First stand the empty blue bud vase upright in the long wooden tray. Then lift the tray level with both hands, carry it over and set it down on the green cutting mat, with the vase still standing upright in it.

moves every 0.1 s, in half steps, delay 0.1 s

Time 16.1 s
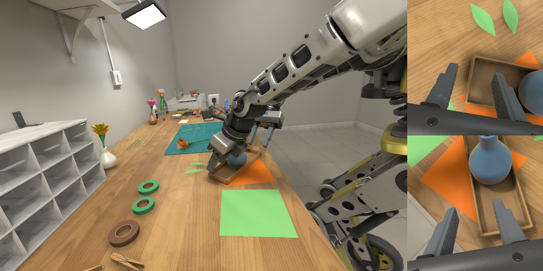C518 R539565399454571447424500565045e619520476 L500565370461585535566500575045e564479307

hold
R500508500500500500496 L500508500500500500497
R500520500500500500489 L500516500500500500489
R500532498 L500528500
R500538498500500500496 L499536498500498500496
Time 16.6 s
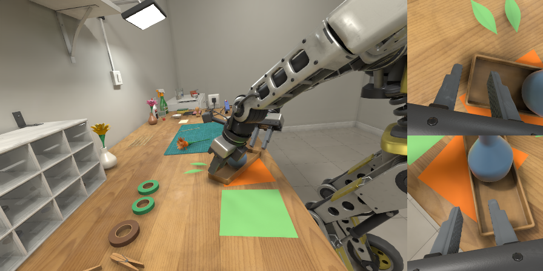C518 R539568399454571447424500565034e619522475 L500569370460585535566500575034e562480308

R500534500 L499532498
R500526500 L500522498
R502512500
L500502500
R500500502
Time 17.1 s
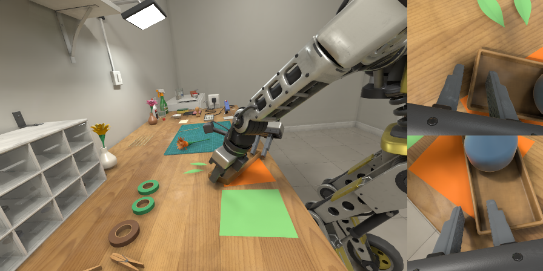C518 R540574399454571447424500565030e620525474 L500574369460585535565500576030e560482309

R500500500500500500470 L500500500500500500470
R500500500
hold
hold
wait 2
R500488500 L500488502e507502496
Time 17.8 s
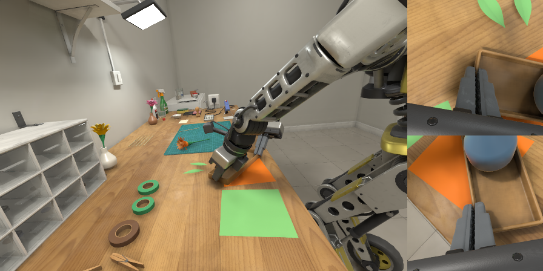C518 R540574399454571447424500565003e620525474 L500574369460585535565500576003e560482309

R500474500 L500474502
R499454504500500500500 L499454506
R497438512500502500500 L497440514500502500500
R494434525500504500500 L491434531500504500500
R489438539500506500500 L482438549500508502500
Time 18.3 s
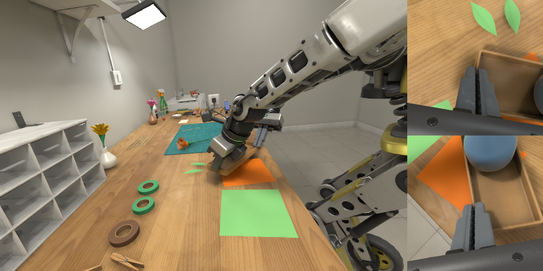C518 R539563401453571447425500566003e619518478 L500563371461585535566500575003e563479307

R485454556498510500500 L475452572500510502500
R482470570500512500500 L471470588500512500500
R480486577500514500500 L467486597502514500500
R477496579500514500500 L467494599502514500500
R477500581500514500500 L466498601502514500500
